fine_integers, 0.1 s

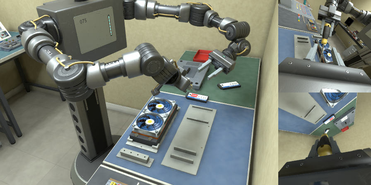R 573 76 228, -7 76 -65, -97 9 22, 33. L 595 191 236, -23 -93 -27, -95 16 28, 46. Base. Camera 1023 -608 717, -61 58 -54, 72 69 -7
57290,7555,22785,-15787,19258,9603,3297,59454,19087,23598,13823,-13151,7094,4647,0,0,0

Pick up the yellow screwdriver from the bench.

56978,6471,23627,-19010,16143,7806,37,59513,19085,23661,13818,-13153,7089,4647,18,0,1
